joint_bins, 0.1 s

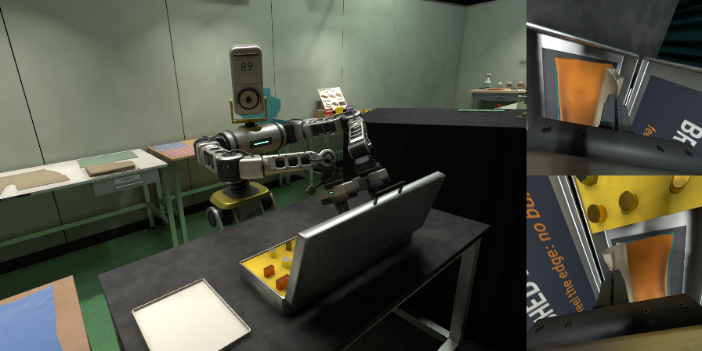R joints 91 18 -89 77 67 -78 -27, 599 -60 115, 45 -1 -89, -89 3 -45, 2. L joints 103 24 -108 80 80 -64 -31, 605 107 115, 46 -1 -89, 89 -3 46, 2. Torso joints 358. Base. Camera 1114 -765 557, -76 58 -31, 62 78 -6

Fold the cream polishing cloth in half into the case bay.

127 129 128 132 128 127 131 0 128 131 127 134 126 128 132 0 128 128 128 128
